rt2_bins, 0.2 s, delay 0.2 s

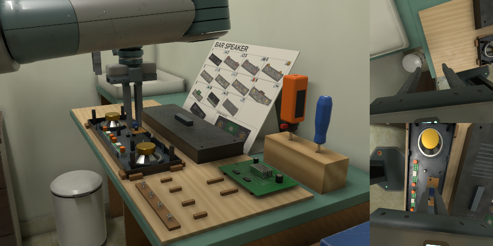R 505 -28 868, 0 -1 -100, 99 -15 0, 15. L 574 414 951, 0 -1 -100, -27 -96 0, 70. Base. Camera 97 -878 1167, 54 78 -31, 82 -57 -1

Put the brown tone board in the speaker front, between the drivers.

0 129 128 128 128 128 128 240 128 128 128 128 128 128 116 128 128 128
